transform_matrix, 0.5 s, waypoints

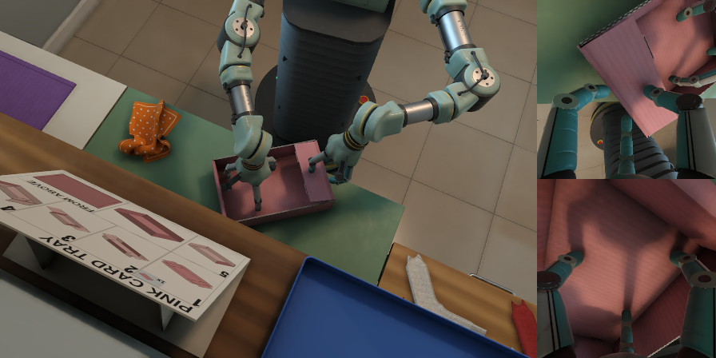R 660 -89 16, 0 0 -100, -88 -47 0, 130, tips 0 -73 146, 63 37 146, -63 36 146. L 586 90 75, 17 -30 -94, 45 -82 35, 55, tips 0 35 147, 31 -18 146, -31 -18 146. Base. Camera 1122 55 1191, -38 -8 -92, -28 96 3
right matrix: 0.469 -0.883 -0.003 0.660 -0.883 -0.469 -0.003 -0.089 0.001 0.004 -1.000 0.016; gripper: 0.130; thumb: 0.000 -0.073 0.146; index: 0.063 0.037 0.146; middle: -0.063 0.036 0.146
left matrix: 0.877 0.449 0.167 0.586 0.480 -0.823 -0.304 0.090 0.001 0.347 -0.938 0.075; gripper: 0.055; thumb: 0.000 0.035 0.147; index: 0.031 -0.018 0.146; middle: -0.031 -0.018 0.146
base: 0.000 0.000 0.000

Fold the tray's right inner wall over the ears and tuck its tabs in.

right matrix: 0.471 -0.882 -0.003 0.659 -0.882 -0.471 -0.004 -0.089 0.002 0.004 -1.000 0.001; gripper: 0.115; thumb: 0.000 -0.071 0.147; index: 0.057 0.033 0.148; middle: -0.061 0.036 0.148
left matrix: 0.878 0.452 0.161 0.587 0.479 -0.825 -0.300 0.088 -0.003 0.340 -0.940 0.067; gripper: 0.057; thumb: 0.000 0.037 0.147; index: 0.032 -0.018 0.146; middle: -0.032 -0.018 0.146
